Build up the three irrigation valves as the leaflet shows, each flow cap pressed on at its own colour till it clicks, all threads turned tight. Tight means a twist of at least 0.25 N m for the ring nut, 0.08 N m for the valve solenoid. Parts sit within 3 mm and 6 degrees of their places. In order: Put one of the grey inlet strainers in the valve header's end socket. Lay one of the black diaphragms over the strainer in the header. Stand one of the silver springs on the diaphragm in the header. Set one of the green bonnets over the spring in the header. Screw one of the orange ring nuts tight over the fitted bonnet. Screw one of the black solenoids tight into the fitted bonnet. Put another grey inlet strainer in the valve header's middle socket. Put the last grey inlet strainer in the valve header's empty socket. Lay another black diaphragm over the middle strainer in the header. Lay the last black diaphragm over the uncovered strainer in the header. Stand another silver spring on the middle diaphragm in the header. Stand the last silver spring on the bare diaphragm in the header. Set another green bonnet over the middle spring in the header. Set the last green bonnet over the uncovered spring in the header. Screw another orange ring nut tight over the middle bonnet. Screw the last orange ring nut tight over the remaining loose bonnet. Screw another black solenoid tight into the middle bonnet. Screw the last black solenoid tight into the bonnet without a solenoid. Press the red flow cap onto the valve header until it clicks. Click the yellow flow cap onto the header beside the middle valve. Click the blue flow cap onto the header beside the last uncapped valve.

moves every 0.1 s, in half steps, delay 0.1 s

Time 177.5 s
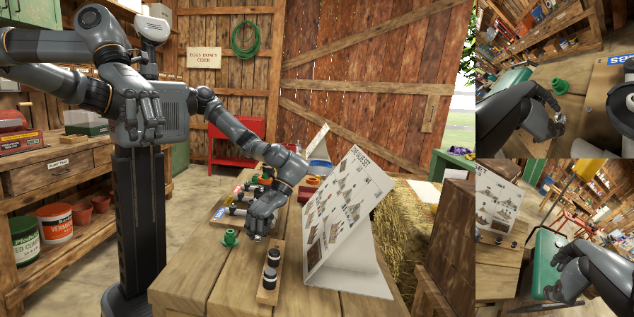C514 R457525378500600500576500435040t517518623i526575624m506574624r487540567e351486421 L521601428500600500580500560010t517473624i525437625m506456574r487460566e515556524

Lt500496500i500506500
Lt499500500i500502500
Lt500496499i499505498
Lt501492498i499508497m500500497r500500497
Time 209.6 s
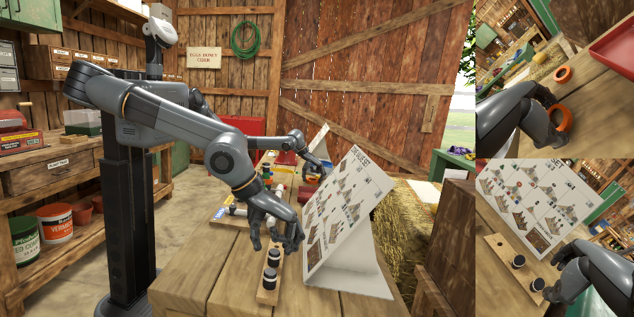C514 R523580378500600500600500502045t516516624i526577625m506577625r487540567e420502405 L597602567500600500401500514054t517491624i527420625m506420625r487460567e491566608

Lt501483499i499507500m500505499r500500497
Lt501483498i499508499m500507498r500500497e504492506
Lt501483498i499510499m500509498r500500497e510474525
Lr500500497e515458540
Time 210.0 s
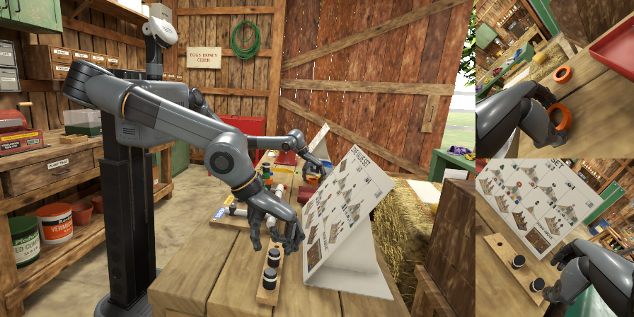C514 R523580378500600500600500502045t516516624i526577625m506577625r487540567e420502405 L597602566500600500401500514051t517488623i527420625m506420624r487459563e492563610

Lr500500497e518448543
L499500502r500500497e520444539
L499500502e519442535
L499500502r500499497e519442528
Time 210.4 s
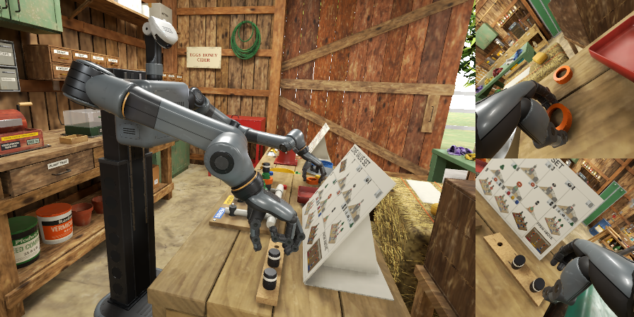C514 R523580378500600500600500502045t516516624i526577625m506577625r487540567e420502405 L597602566500600500401500514051t516488623i527420625m506420624r487459560e496551619

L499500502e520440522
L499500504499500502500e517442517
Lr500499498e517444512
L499500502e516446508
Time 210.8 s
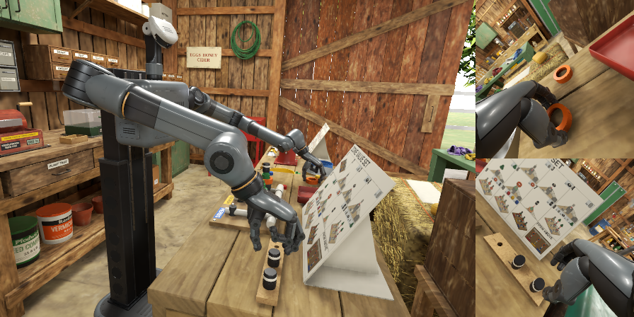C514 R523580378500600500600500502045t516516624i526577625m506577625r487540567e420502405 L597602566500600500401500514051t516488623i527420625m506420624r487458557e500538623

Le518448502
L501500503e517450500
Le513452498
Le512454496
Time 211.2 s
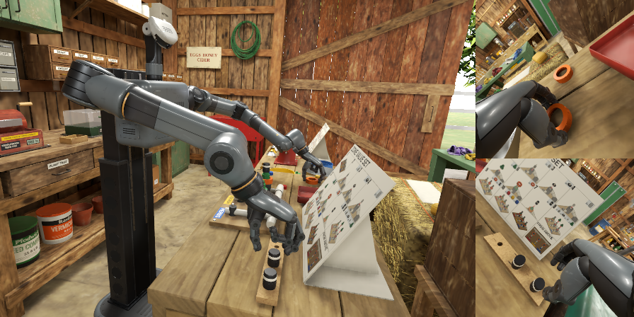C514 R523580378500600500600500502045t516516624i526577625m506577625r487540567e420502405 L597602566500600500401500514051t516488623i527420624m506420624r486458556e503527623

L499500502e513454492
Le512460491
Le513460488
Le514462486
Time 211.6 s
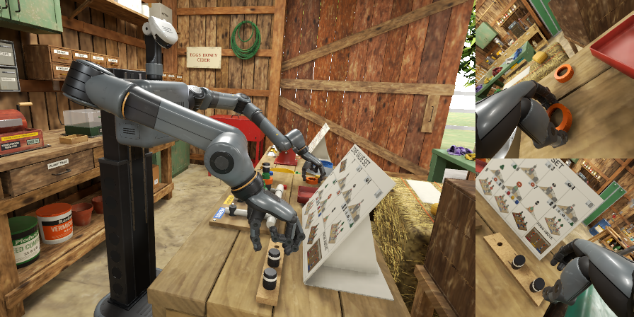C514 R523580378500600500600500502045t516516624i526577625m506577625r487540567e420502405 L597602566500600500401500514051t516488623i527420624m506420624r486458556e506518621

L500494500e510464489
L497474497e501468498
L493454485500498500500t503483498m500508499r500499500e497470503
L480450455500496500500
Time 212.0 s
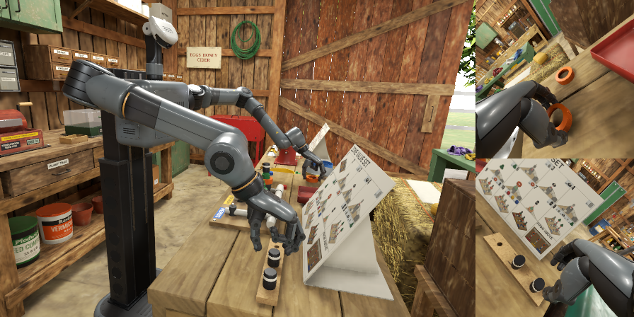C514 R523580378500600500600500502045t516516624i526577625m506577625r487540567e420503405 L596595564500600500401500513051t517488623i527420624m506420624r486457556e507510620

L470450425500494500500
L463460408500492500500
L461470403502492501500
L457474401502492501500e526498458
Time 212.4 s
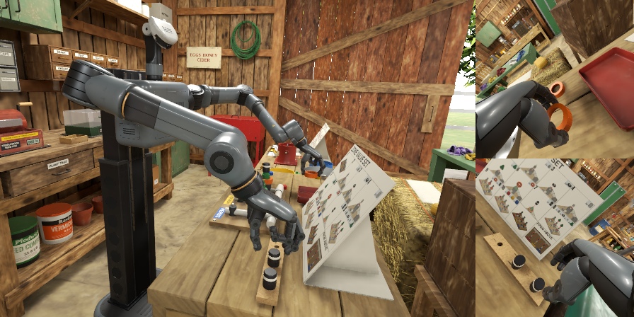C514 R523580378500600500600500502045t516516624i526577625m506577625r487540567e420502405 L588588546500600500400500508051t518488624i527420624m506421625r486457556e510509616

L456476405500492500500e525496456
L451474406498492499500e523498455
L444476409500492500500t500483498e522500452
L438470412500492500500
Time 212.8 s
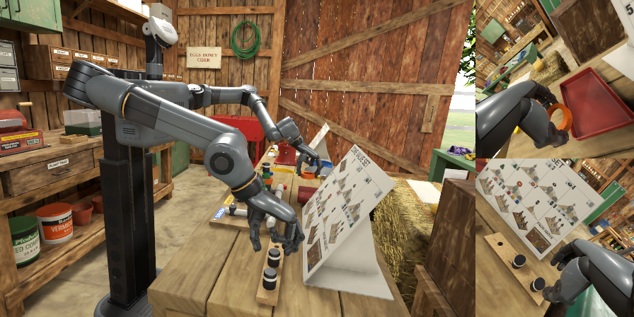C514 R523580378500600500600500502045t516516624i526577625m506577625r487540567e420502405 L577582525501600500400501502051t518488624i527420624m506421625r486457556e515508606

L431474420501492503500
L427472427501492503500
L423472432500492500500e514494450
L417474436500492500500e512490449
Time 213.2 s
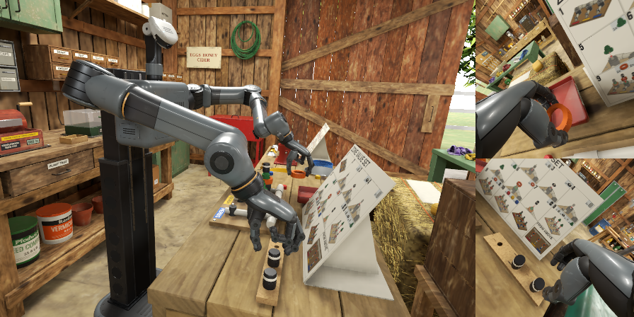C514 R523580378500600500600500502045t516516624i526577625m506577625r487540567e420502405 L561576509500600500400500495051t517488624i527420624m506421625r486457556e518508596

L413474441500492500500e510494448
L410474444500492500500e509496446
L409476446500492500500e506490436
L408482448500492500500e504486431
